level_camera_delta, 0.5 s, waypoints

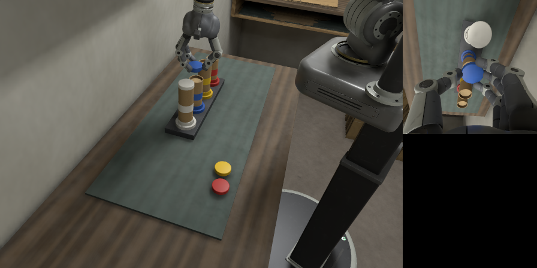R 11 486 892, -5 100 0, -98 -5 20, 43, tips 0 -28 174, 30 20 175, 0 39 179, -30 20 175. Base. Camera 720, 3 67 74, 100 -5 0

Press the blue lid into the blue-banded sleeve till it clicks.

R504542518501489501485t500523491i500496498m500469492r500494498 B500500500
